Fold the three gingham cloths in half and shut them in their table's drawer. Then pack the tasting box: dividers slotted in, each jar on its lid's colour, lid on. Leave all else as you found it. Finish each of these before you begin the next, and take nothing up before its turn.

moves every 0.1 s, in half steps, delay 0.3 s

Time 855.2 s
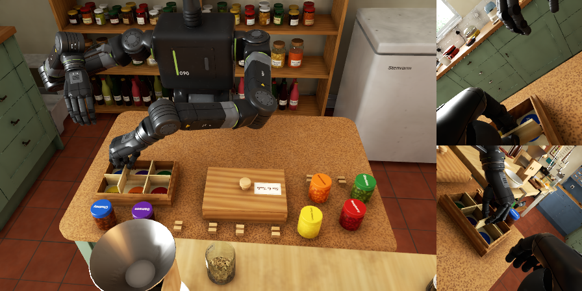C541 R395651457504599487527486405060t514509624i521584625m504584625r487585622l472587609e340655527 L426669418483599500599517501000t515460624i522447626m507446625r490457556l478459551e522647453

L503508502
L503508502
L503510499
L503508499e500498500
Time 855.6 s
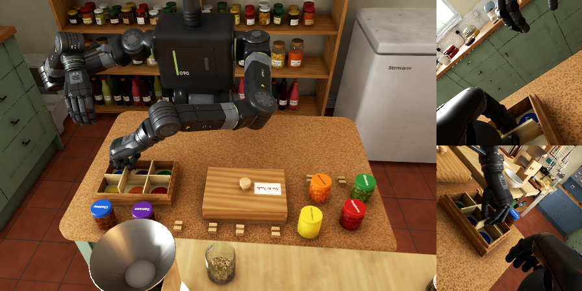C541 R395651457504599487527486405060t514509624i521584625m504584625r487585622l472587609e340655527 L426670418483599500599517501000t515460624i522447626m507446625r490457556l478459551e522647453

L502508501
L502506501
L502508501
L502506501
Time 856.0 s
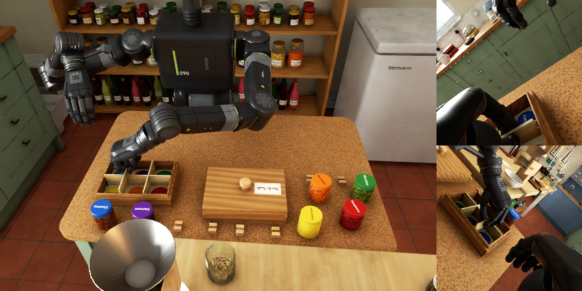C541 R395651457504599487527486405060t514509624i521584625m504584625r487585622l472587609e340655527 L426672418484599500599516501000t515460624i522447626m507446625r490457556l478459551e523648453

L502504501
L503502502i498514493m498517489
L503502502
L503504502
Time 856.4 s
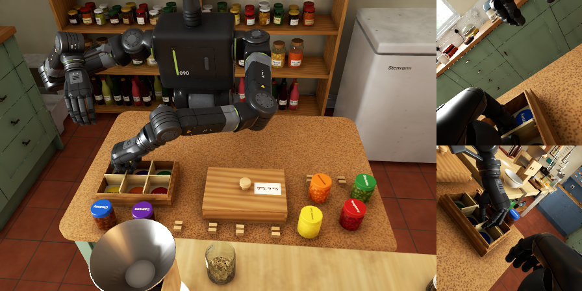C541 R395651457504599487527486405060t514509624i521584625m504584625r487585622l472587609e340655527 L426674418483599500599517501000t515460624i522447626m507446625r490457556l478459551e523649453

Lt508472487i496512495
L502498501
hold
hold
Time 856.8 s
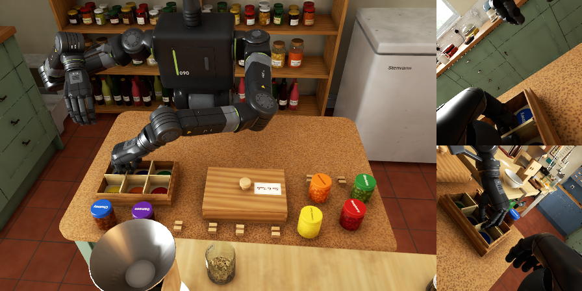C541 R395651457504599487527486405060t514509624i521584625m504584625r487585622l472587609e340654527 L426674418483599500599517501000t516460624i525448625m507446625r490457556l478459551e523649453

hold
hold
hold
Lt507475489m498516491
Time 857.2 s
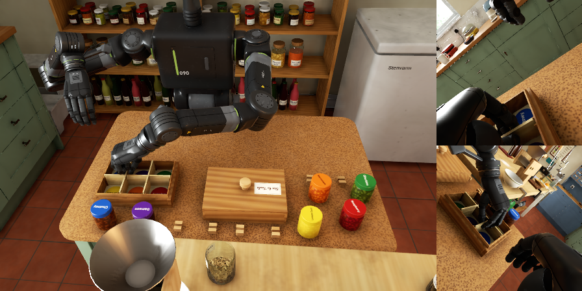C541 R395651457504599487527486405060t514509624i521584625m504584625r487585622l472587609e340654527 L426674418483599500599517501000t516459624i524447626m507446625r490457556l478459551e523649453

Lt503488496i499506498m499508496
L502498504t500501500i500499500m499500500
Lm499499500
Lt500501500i500498500m500498500
Lt501501500i500498500m500498500
L502498501t501503500i500496500m500496500
Lt500509500i499491500m500492500r500502504l500501502
Lt499508500r500501503l500502505
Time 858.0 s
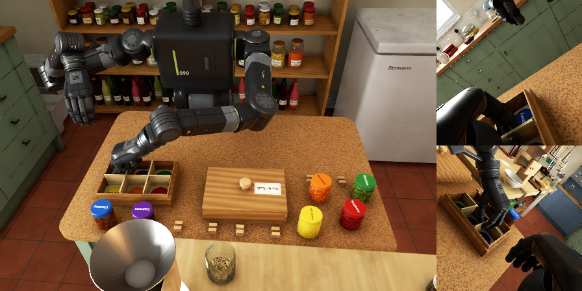C541 R395651457504599487527486405060t514509624i521584625m504584625r487585622l472587609e340654527 L426674418484599500599516501002t515462624i525445626m506444626r490457556l478459551e523649453

Lr500502507l500501504
Lr500500504
Lr500500504l501500502
Lr500500502
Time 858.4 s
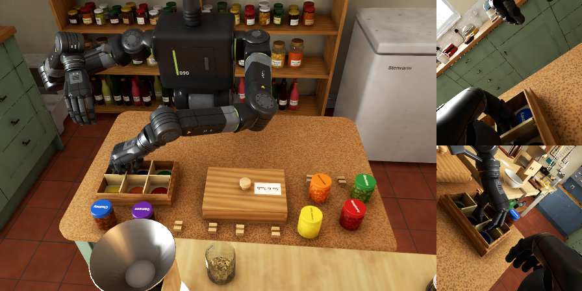C541 R395651457504599487527486405060t514509624i521584625m504584625r487585622l472587609e340654527 L426674418483599500599517501017t515469624i524437626m507437626r490458559l478460554e523649453

Lr500500502l500500502
Lr500500502l500500502
hold
Lr500501501
hold
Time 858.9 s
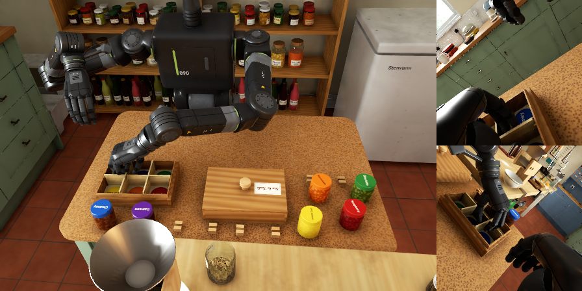C541 R395651457504599487527486405060t514509624i521584625m504584625r487585622l472587609e340654527 L426674418483599500599517501020t515471624i524436626m507435626r490459565l478460558e523649453

Ll501501501
Rt501497501i500504501m500502501r500497499
Rt500490501i501511501m501508501r501479493l502489501
Rt500483499i502517499m502516500r502462476l504468493
Rt500483498i502516498m502518499r502461453l506455471
Rm501514499r499479457l505466453
Ri501504499r500495473l502486460
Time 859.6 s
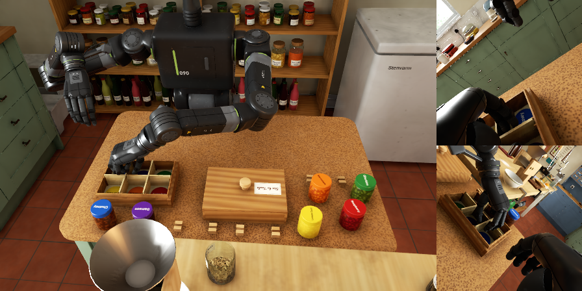C541 R395651457504599487527486405074t515503625i522593626m504589626r488571617l473580610e340654527 L426674418483599500599517501020t515471624i524436626m507435626r490460566l479461560e523649453

Rt500498500r501499493l500499480
Rr501500497l501500496
Rr501500498l501500498 L503492502
Rr501500498 L503478502
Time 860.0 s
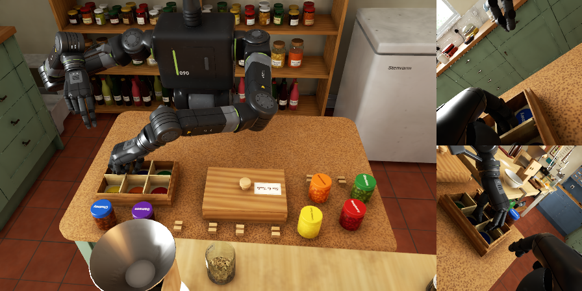C541 R395651457504599487527486405096t515488623i523605625m506606625r489541570l479538563e340654527 L426674418483599500599517501020t515471624i524436626m507435626r490460566l479461560e523649453

Rr500500498 L503460502t500501500
Rl500501499 L502444501
Rr500500499 L510438499500498500500t500503500i500497500m500497500
R504496498 L529438492501490498500
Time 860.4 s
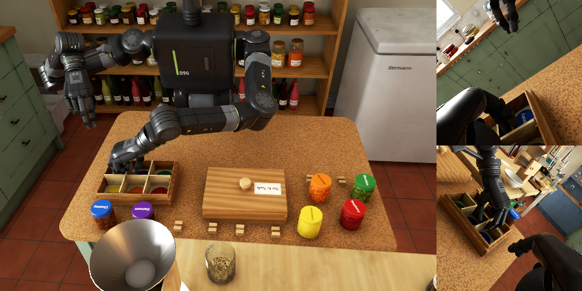C541 R395651457504599487527486405096t515488623i524604625m506606625r490540567l479538560e340654527 L426672418484599500599516501020t515471624i524436626m507435626r490460566l479461560e523649453

R504496493 L548444483501482498500t500503500i500497500
R507496488 L564452476501476498500t500503500i500497500m500497500
R507498485t500501501i500501500m500499500 L572464475502474497500
R509498482 L572474475502474497500t500503500i500497500m500497500e558478501
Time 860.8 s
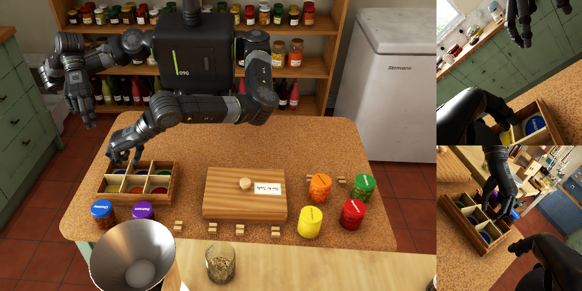C541 R395651456504599487527486405096t515488623i524604625m506606625r490540566l479539559e340654527 L429661417484599500599516505025t515473624i524433626m507433626r490460566l479461560e523643452

R508498479500502500500t500501501m500498500 L569482477502474497500m500498500e554484503
R510498473 L567486476502474497500t500504500i500497500m500497500e551490506
R511498467502504501500t500502501i500499501m500498500 L569488477502474497500e548492506
R514498462502504501500t500502501 L571488473502474497500t500504500i500496500m500496500
